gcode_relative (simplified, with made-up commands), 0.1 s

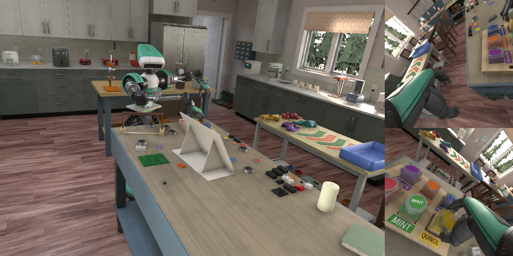R 622 -131 101, 0 0 -100, 62 79 0, 50, tips 15 14 124, 24 79 125, 6 79 126, -10 43 56, -22 42 51. L 441 272 193, -1 0 -100, -100 0 1, 65, tips 15 -7 124, 24 -86 126, 6 -87 125, -10 -41 66, -21 -39 60. Base. Camera 1651 -1833 770, -49 80 -34, 83 55 8

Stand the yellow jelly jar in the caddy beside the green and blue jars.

T1 G91 G1 X-0.1 Y0.4 Z-3.0 A0.0 B0.0 C-0.5 S35.6
T2 G91 G1 X0.0 Y0.0 Z0.0 A0.0 B0.0 C0.0 S65.3
